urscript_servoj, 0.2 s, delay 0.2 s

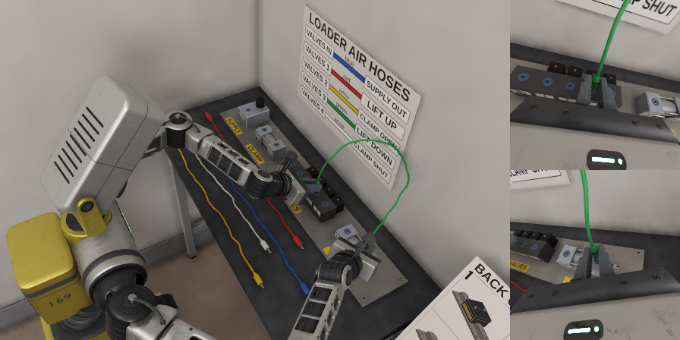R joints 76 59 -82 94 -119 29 25, 630 -253 960, 80 33 -50, 38 -92 0, 13. L joints 85 11 -94 82 -156 70 85, 635 -14 959, 87 -3 -49, -3 -100 0, 14. Torso joints 366. Base. Camera 64 -690 1947, 33 60 -73, 87 -49 -1
servoj([1.3329, 1.0341, -1.4297, 1.6388, -2.0745, 0.5035, 0.4433]) # right
rq_move(224) # right
servoj([1.4755, 0.1851, -1.6374, 1.4295, -2.7161, 1.2185, 1.4872]) # left
rq_move(224) # left
set_torso([0.366])
set_base([0.000, 0.000, 0.0000])

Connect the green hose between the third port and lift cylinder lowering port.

servoj([1.3019, 1.0203, -1.4622, 1.6124, -2.1243, 0.4479, 0.4777]) # right
rq_move(255) # right
servoj([1.4461, 0.1717, -1.6720, 1.3962, -2.7438, 1.1876, 1.5194]) # left
rq_move(255) # left
set_torso([0.367])
set_base([0.000, 0.000, 0.0001])
